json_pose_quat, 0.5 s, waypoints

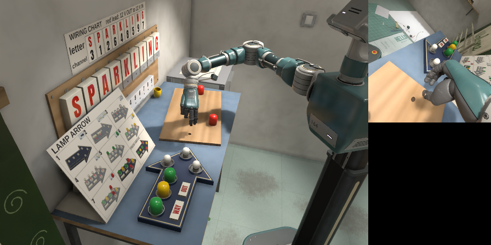R 447 -346 106, 1 0 -100, 26 96 0, 17, tips 15 31 125, 24 63 125, 6 63 125, -10 40 66, -22 39 60. Base. Camera 754 616 758, -22 -80 -55, -97 25 3
{"arm": {"position": [0.447, -0.346, 0.106], "rotation": [0.004, 0.132, 0.991, -0.001], "gripper": 0.017, "thumb": [0.015, 0.031, 0.125], "index": [0.024, 0.063, 0.125], "middle": [0.006, 0.063, 0.125], "ring": [-0.010, 0.040, 0.066], "little": [-0.022, 0.039, 0.060]}, "base": [0.000, 0.000, 0.000]}

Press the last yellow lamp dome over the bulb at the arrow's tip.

{"arm": {"rotation": [0.003, 0.132, 0.991, 0.000], "thumb": [0.015, 0.031, 0.124], "index": [0.023, 0.063, 0.125]}, "base": [-0.019, -0.058, -0.216]}
